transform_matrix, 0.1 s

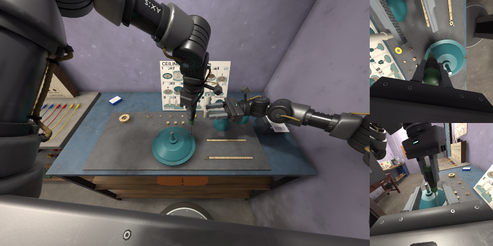R 509 -62 218, -18 98 -6, 98 19 0, 50. L 495 16 213, 0 0 -100, -93 38 0, 29. Base. Head 6 50. Camera 127 8 587, 64 6 -77, 10 -100 0
right matrix: -0.010 0.983 -0.185 0.509 0.060 0.185 0.981 -0.062 0.998 -0.001 -0.060 0.218; gripper: 0.050
left matrix: -0.376 -0.927 -0.001 0.495 -0.927 0.376 0.004 0.016 -0.004 0.002 -1.000 0.213; gripper: 0.029
base: 0.000 0.000 0.000
head: 0.099 0.872

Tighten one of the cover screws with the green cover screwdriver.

right matrix: -0.011 0.982 -0.186 0.510 0.058 0.186 0.981 -0.062 0.998 0.000 -0.060 0.217
left matrix: -0.800 -0.600 0.000 0.497 -0.600 0.800 -0.004 0.015 0.003 -0.003 -1.000 0.212; gripper: 0.000
